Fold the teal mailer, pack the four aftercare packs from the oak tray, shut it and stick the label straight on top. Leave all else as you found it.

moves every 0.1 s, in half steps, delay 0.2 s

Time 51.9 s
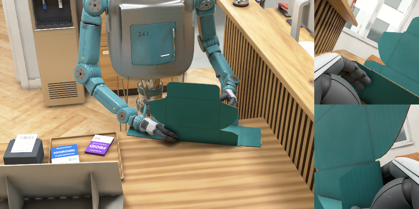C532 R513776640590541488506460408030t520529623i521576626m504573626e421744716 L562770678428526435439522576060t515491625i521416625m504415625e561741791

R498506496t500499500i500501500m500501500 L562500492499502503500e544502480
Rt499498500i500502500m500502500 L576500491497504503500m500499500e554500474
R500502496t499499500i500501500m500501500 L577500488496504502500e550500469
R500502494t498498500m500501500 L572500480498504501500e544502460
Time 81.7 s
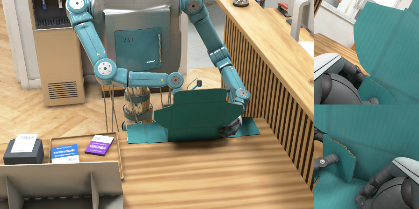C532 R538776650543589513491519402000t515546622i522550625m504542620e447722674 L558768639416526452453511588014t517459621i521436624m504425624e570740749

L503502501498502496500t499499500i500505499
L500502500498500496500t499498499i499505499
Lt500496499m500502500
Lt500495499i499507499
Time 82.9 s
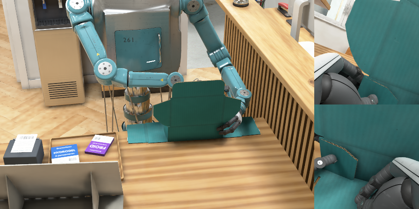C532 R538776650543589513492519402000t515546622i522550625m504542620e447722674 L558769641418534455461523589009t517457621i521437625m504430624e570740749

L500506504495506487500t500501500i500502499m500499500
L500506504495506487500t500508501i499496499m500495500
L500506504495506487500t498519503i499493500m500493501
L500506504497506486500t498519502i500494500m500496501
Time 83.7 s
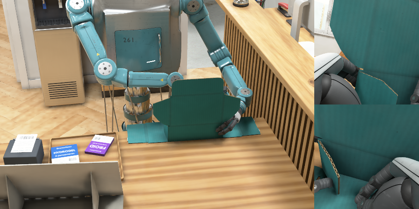C532 R538776650543589513491519402000t515546622i522550625m504542620e447722674 L557771643422547459474536590047t515485624i520424625m504421625e570740750

L501530497t500494500i500501500m500501500
L502526499t499484499i500509500m500503500
Lt496477496i499517498m500506499
L501512497t494475494i500519496m500508498
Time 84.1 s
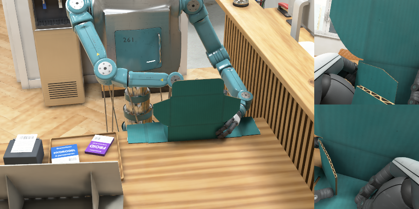C532 R538776650544589513491518402000t515546622i522550625m504542620e447722674 L557775644421547459475536590044t522481624i521423625m504422625e568741747

Lt494489498i500510498m500504499
Lt498500501i500509499m500505500
Lt499507503i500506500m500502501
Lt499508503i500505500
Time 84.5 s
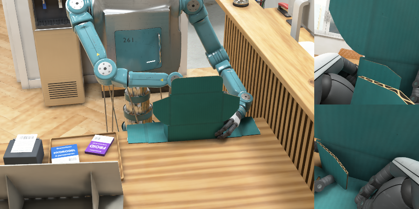C532 R538776650544589513491518402000t515546622i522550625m504542620e447722674 L557776643422547459475536590017t516462621i521430624m504429624e568741747

Lt499509503i500504500m500499501
Lt499509502i499503499
Lt498509502i499502499m500499500
Lt498509502m500499500
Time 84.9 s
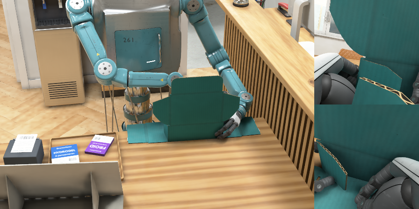C532 R538776650544589513491518402000t515546622i522550625m504542620e447722674 L557776643422547459475536590020t517466622i521430625m504430625e568741747

Li500501500
Lt497509502m500499500
L498510501i500501500
R499522503 L498512501
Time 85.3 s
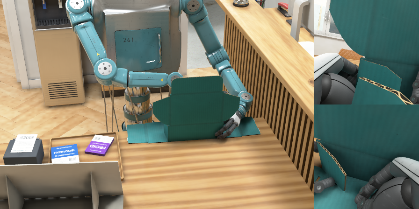C532 R538776650544589513492519402000t515546622i522550625m504542620e447722674 L557776643422547459475536590023t518467623i521429625m504429625e568741747

R499506507
R497486514502500499500m500498500e492496490 Li500501500
R493472514500494489500t503516492i498487494m500504501e468498480
R486466508499488477500t502496499i499504499m500515503e443506478
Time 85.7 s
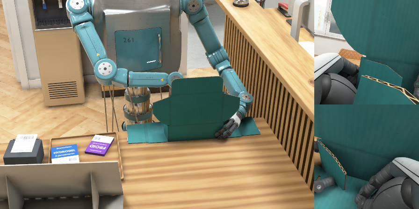C532 R538775651543589514491519402000t514546622i522550625m504543621e446722674 L557777643422547459475536590023t520467623i521429625m504429625e568741747

R482472503499484470500t501480502i499519501m499524504 Lt495509502
R482474503499482470500t500477503i498518501m500518503
R483474505499482470500i499514501m500514502
R483474505499484470500i499506500
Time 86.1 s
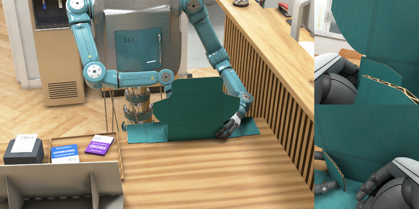C532 R535768652558580518505518402016t516532624i522564626m503563625e433724670 L557776643422547459475536590023t520467623i521429625m504429625e568741747

R483474505498484468500
R483476505500482468500
R481476506501482470500
R481478506499484470500e446500500
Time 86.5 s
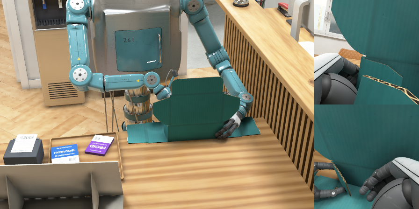C532 R532762654571565525521514403030t515524624i522570626m504569625e419726670 L557776643422547459475536590023t520467623i521429625m504429625e568741747

R480480508499484470500e451502502
R480480510499482470500
R479480511499482470500
R479482511498484468500
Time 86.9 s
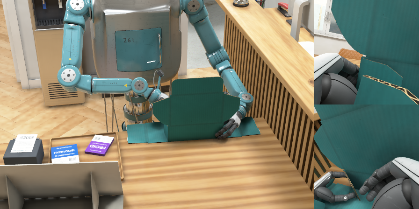C532 R528756656580549534536506407031t515524624i522570626m504570625e409727671 L557776643422547459475536590023t520467623i521429625m504429625e568742747

R473486513494498470500
R467490514489514472500
R461494516485522474500
R460496514485524474500
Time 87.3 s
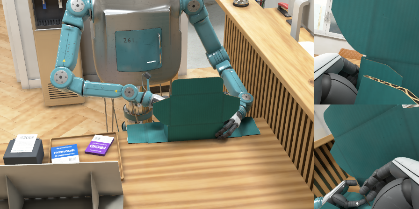C532 R523752659588533534538493408031t515524624i522570626m504570625e401734682 L557776643422547459475536590023t520467623i521429625m504429625e568741747

R462498513485526474500
R462502513485526474500
R465514510485526474500
R470528506487524473500
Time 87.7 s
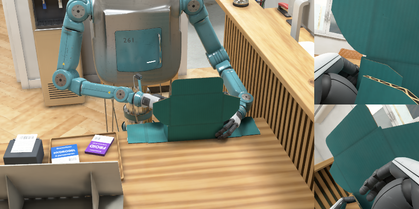C532 R515751661597518515518477404031t515524624i522570626m504570625e400746711 L557776643422547459475536590023t520467623i521429625m504429625e568741747

R482532503493516483500
R494526500
R499522498499502498500
R501520497
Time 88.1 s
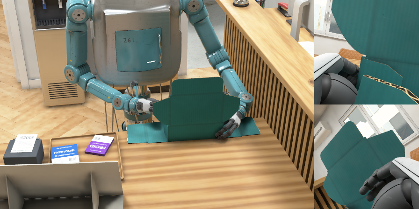C532 R510756662600506502504469405031t515524624i522570626m504570625e408748728 L557776643422547459475536590023t520467623i521429625m504429625e568741747

R503516490
R503514481t496499500
R504512477t494498500
R506512478t493497500
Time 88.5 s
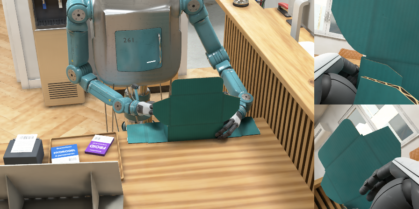C532 R511758660600505502504469405028t520526624i522570626m504570625e410749727 L557776643422547459475536590023t520467623i521429625m504429625e568741747

R506514478t492496500
R504514479t491495500
R502514484505500502500t491495500
R501514493514500503500t491494500
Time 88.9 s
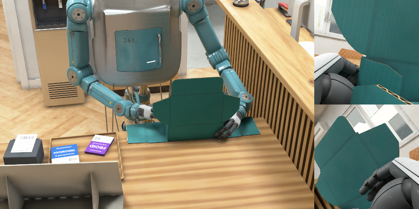C532 R512759655600505502504469405028t518526624i522570626m504570625e412749722 L557776643422547459475536590023t520467623i521429625m504429625e568741747

R501518493519502503500t490496500
R501518493517502504500t490497499
R509516496510500503500t489498499
R517514500t492503499i500496500m500497500
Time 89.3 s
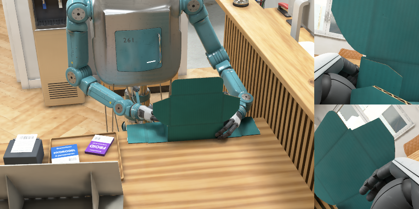C532 R512759654600506503504481402033t518522625i522570626m504570625e410749721 L557776643422547459475536590023t520467623i521429625m504429625e568741747

R517514500t497505499i499496499m500498499
R509518501t499517496i499489497m500495498
R504518500t500526492i499483495m501491497
R502518499t499523492i500485495
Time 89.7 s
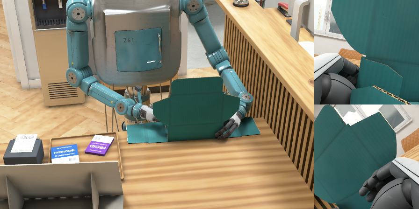C532 R514760654600507503505483402022t519529624i521564625m504567624e411749720 L557776643422547459475536590023t520467623i521429625m504429625e568741747

Rt497512496i500492498m500494499
R500514500t496501500i500499500m499497500
Rt496497502i500502501m499500501
Rt495494503i500504501m499501501
Rt495492503i500505502m499502501
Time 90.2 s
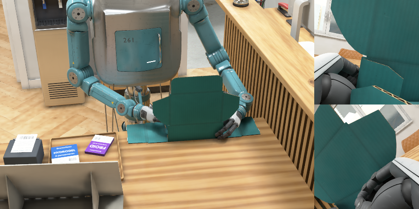C532 R515760654600507503504481402000t520543620i521556623m505561624e412749720 L557776643422547459475536590023t520467623i521430625m504429625e568741747

Rt495492502i500505501
Rt496492502i500504501
Rt496492502i500503501m500501501 L498506501
Rt496492502 L497492497t495511502i500498500m500498501
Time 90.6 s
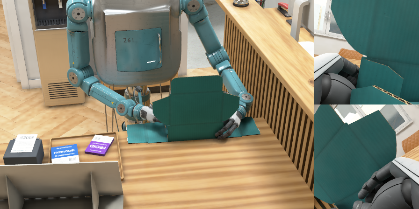C532 R515760654600507503504481402009t520538622i521562624m505563625e412749720 L557776643422547459475536590023t520467623i521430625m504429625e568741747

Ri500502500 L500474494t495515502i500494500m500495501
Rt495493501m499501500 L514474492t497515501i500492500m500493500
Ri500501500 L527484493t499510500i500493500m500494500
L535490495t500507500
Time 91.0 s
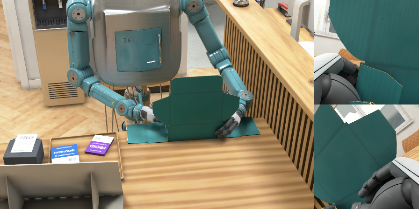C532 R515760654600507503504482402013t520536623i521564625m505564626e412749720 L558773642422547459475536590041t515481625i521424625m504424626e570741747

L537494496501498502500e520488492
L535496501506490509500t500501500
L530502505511480517500t500499500
L529502508513474521500
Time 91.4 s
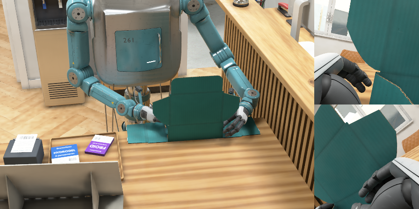C532 R515760654600507503504482402014t520535623i521565625m505565625e412749720 L565771641422546458471534590051t515487625i521421625m504421626e573739746

L529504508513474521500
Rt495494501 L527504508513474523500
L527504508513474523500
L521510509513474523500
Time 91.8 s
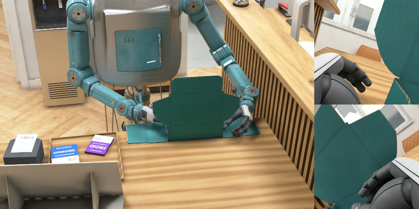C532 R515760654600507503504482402015t520535624i521565625m505565625e412749720 L572772643424538447451519585050t515486625i521421625m504421626e573738752

L515518509513476521500
L507520508508484514500
L501518508
L499512509
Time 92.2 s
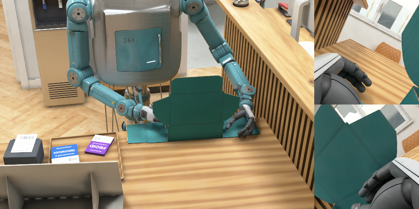C532 R515760654600507503504482402015t520534624i521565625m505565625e412749720 L575774645428533438436504577050t515486625i521421625m504421626e572738757

L499504513
R499516503503498501500 L499500513
L499500513
R497516503502496499500 L498502512
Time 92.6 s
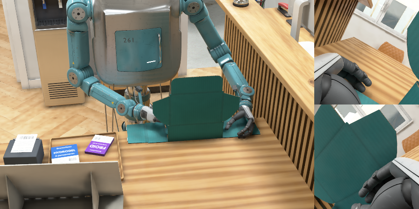C532 R515760654600507504505482402015t520534624i521565625m505565625e412749719 L575775647429532438435503576051t515486625i521421625m504420626e571738758

R497516503502496499500 L498502512
R497516503502496499500 L498502512m500501499
R497516503503496501500 L498502512m500502499
hold
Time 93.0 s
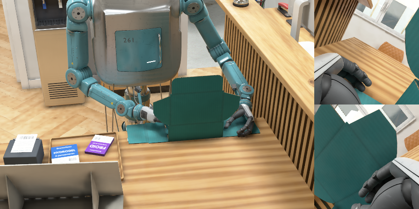C532 R515760654600507507508482402015t520534624i521565625m505565625e411748717 L575775650429532438435504576051t515486625i521421625m504419626e570738761

L498500501
L500490496m500503500
L504480494t500498500i500502500m500501500
L528472517497500499500t500497500
